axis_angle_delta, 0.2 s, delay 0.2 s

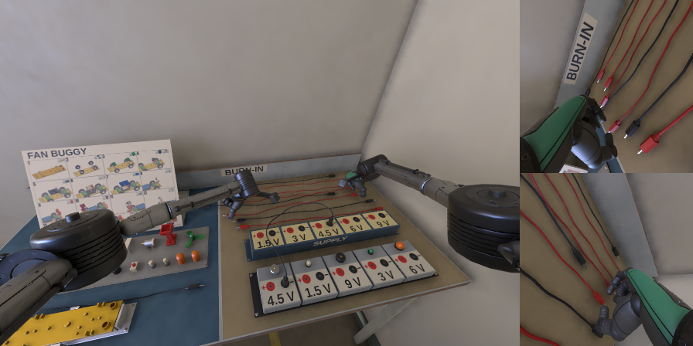R 702 -401 21, -4 -42 -91, 97 21 -13, 12, tips 17 28 106, 18 66 108, 6 44 74, -10 40 66, -21 39 60. L 590 111 24, -16 40 -90, -99 -10 13, 12, tips 18 -28 106, 17 -66 108, 6 -44 74, -10 -40 66, -21 -39 60. Base. Head 0 31. Camera 132 0 541, 80 0 -59, 0 -100 0

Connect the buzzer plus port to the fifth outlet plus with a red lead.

right position: 0.2 -0.1 -0.2; rotation: 0.24 -0.97 0.00 2.0; gripper: 1.3; thumb: 0.0 -0.1 0.0; index: 0.0 0.0 0.0; middle: 0.0 0.0 0.0; ring: 0.0 0.0 0.0; little: 0.0 0.0 0.0
left position: 0.1 0.2 -0.5; rotation: 0.00 -0.89 0.46 2.2; gripper: 1.2; thumb: 0.0 0.0 0.0; index: 0.0 0.0 0.0; middle: 0.0 0.0 0.0; ring: 0.0 0.0 0.0; little: 0.0 0.0 -0.1
base: 0.0 0.0 0.0
